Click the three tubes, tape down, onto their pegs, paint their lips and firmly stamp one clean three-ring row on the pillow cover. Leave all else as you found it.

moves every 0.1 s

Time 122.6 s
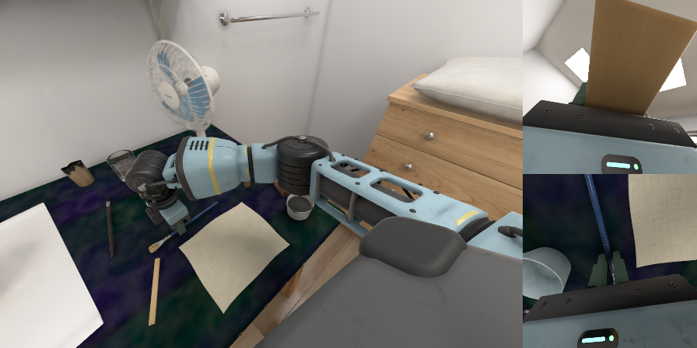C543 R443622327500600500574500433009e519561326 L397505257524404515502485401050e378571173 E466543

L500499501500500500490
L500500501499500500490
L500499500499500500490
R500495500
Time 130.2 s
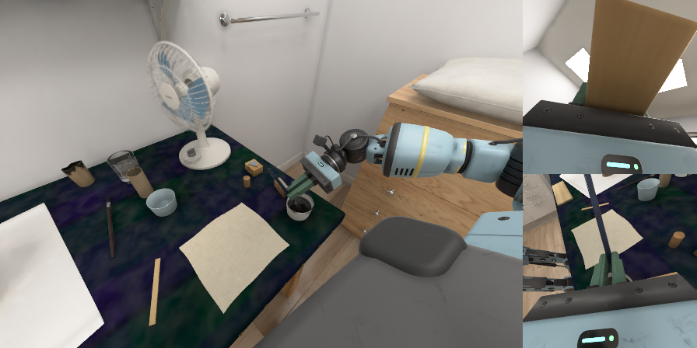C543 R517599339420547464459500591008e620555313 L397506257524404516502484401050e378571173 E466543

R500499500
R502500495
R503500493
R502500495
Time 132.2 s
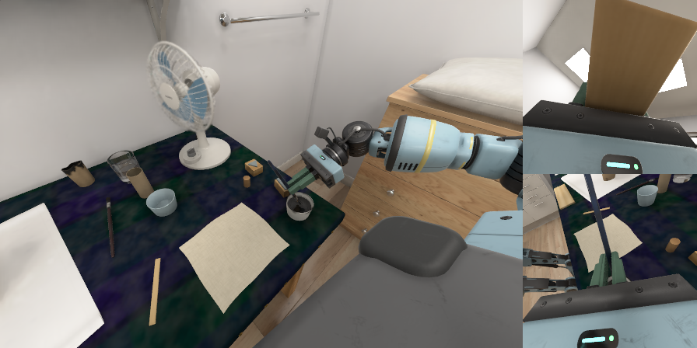C543 R517593339420548464459500591008e621552312 L397506257524404516502484401050e378571173 E466543

R500495500500500501500
R500497500
R500497500
R500497500
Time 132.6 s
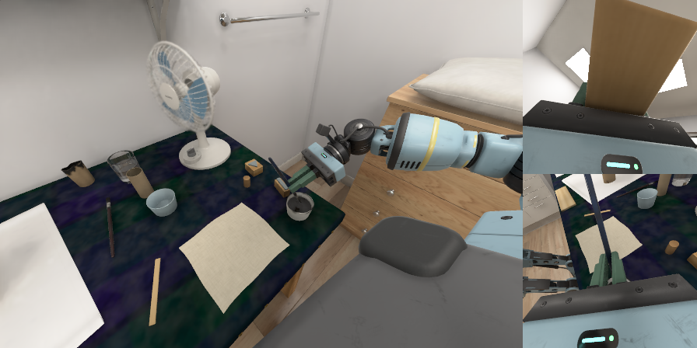C543 R517591339419547464459500591008e621552312 L397506257524404516502484401050e378571173 E466543

R500497500
R500498500
R500498500
R500497500
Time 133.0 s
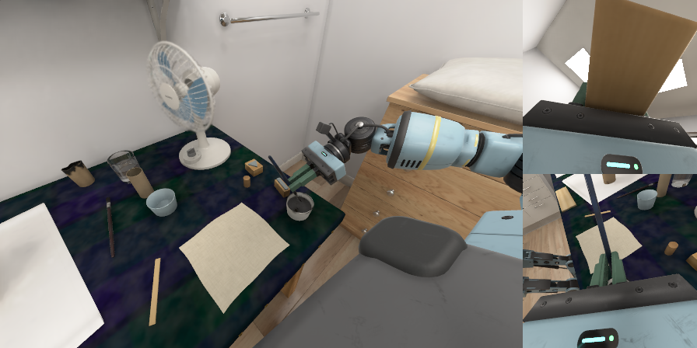C543 R517590339419547464459500591008e621551312 L397506257524404516502484401050e378571173 E466543

R500497500
R500497500
R500497500
R500497500
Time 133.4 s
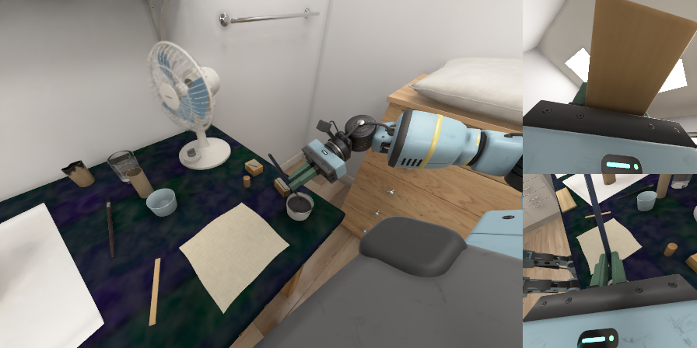C543 R517589339419547464459500591008e621551312 L397506257524404516502484401050e378571173 E466543

R500498500
R500498500
R500497500
R501497500
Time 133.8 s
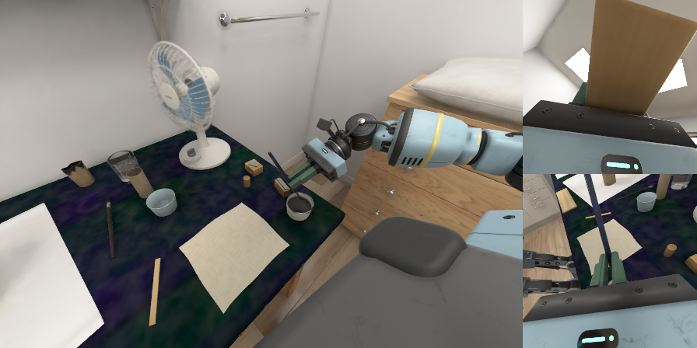C543 R517588339419547464459500591008e621551312 L397506257524404516502484401050e378571173 E466543

R501497500
R500496500 L502499502500499501500
R500490500 L510500510500498502500
R500482500 L519501520500496503500
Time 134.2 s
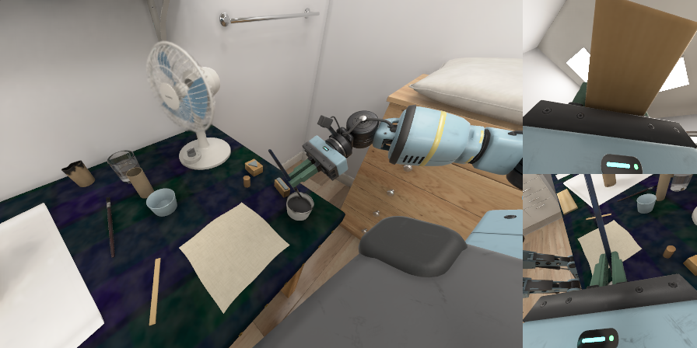C543 R517585339419547464459500591008e622550311 L399506259525405516503484401050e379572175 E466543

R499473500 L527502529500494504500
R496466499499500502500 L532502534500493505500
R489458497497499505500 L534502536500493505500
R482453495495498508500e492502509 L534502536499493505500e506509538
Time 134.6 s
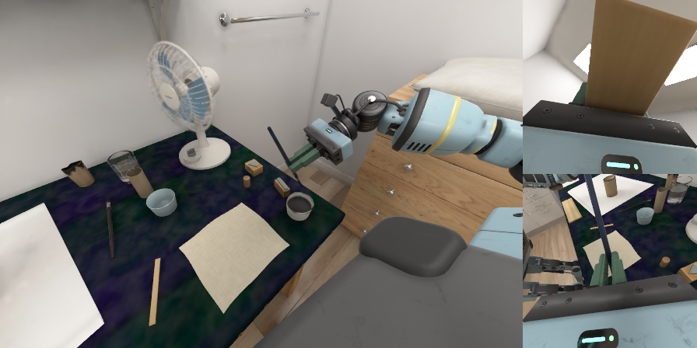C543 R515571338418544463459500591008e621549312 L412507273530406518514485402050e381579190 E466543

R477450494494498511500 L533502536499493505500e506506537
R474447493493498513500 L533502536499493505500e509505537
R474448493493498512500 L533502536499493505500e512504537
R474448494493498512500 L533502535499493505500e513503535
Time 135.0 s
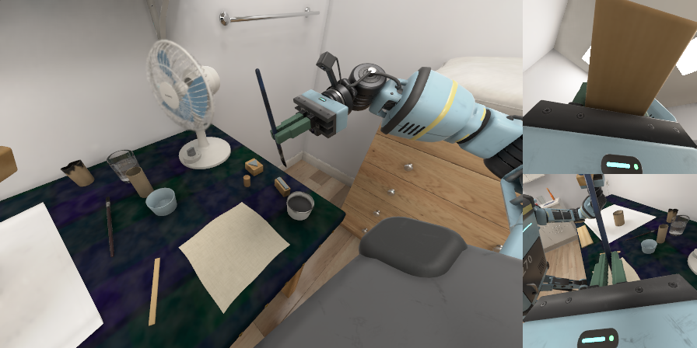C543 R505548335414526457455502589008e615550318 L426507288534409522525486404050e385581206 E466543

R474448494493498513500 L528502530499494505500
R474448494493498513500 L522501524500496504500
R474448493493498512500 L512501513500498502500
R475448493494498512500 L505500505
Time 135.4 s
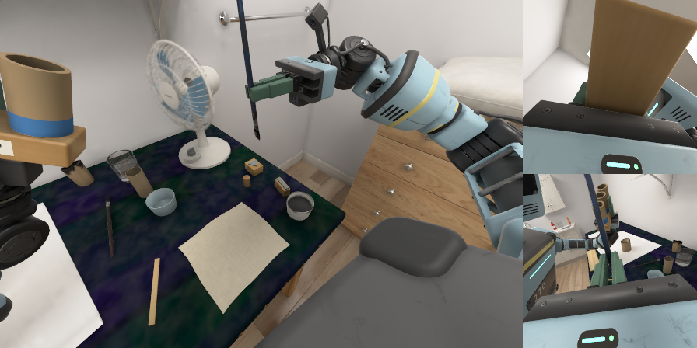C543 R494526332413506452452503588008e604553325 L436508298537411525531487406050e390582216 E466543

R475449493494498513500
R475449493493498513500
R475448494493498512500e466496515
R476448494493498512500e465492514
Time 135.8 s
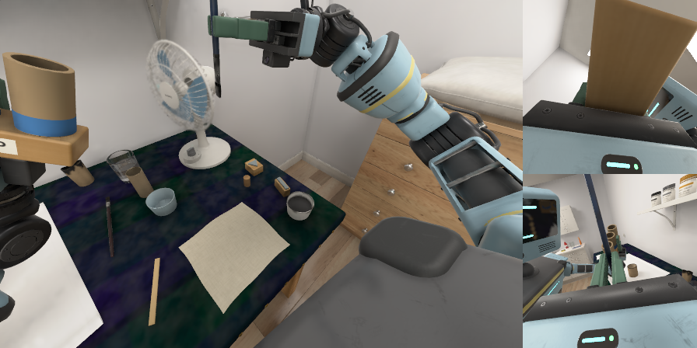C543 R483504329415485449448502586008e589553332 L436508299537411525532487406050e390582216 E466543

R476449494493499512500
R475451494493499512500
R472452491494498512500 L500499499
R468456487494498510500
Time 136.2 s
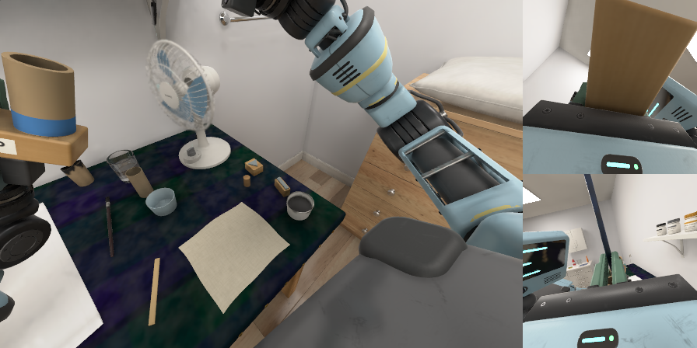C543 R472482326421466449445501584008e572550337 L436508299537411525531487406050e390582216 E466543

R463464482495499508500
R460472477496500507500 L500499500
R457482474
R456490472499500502500
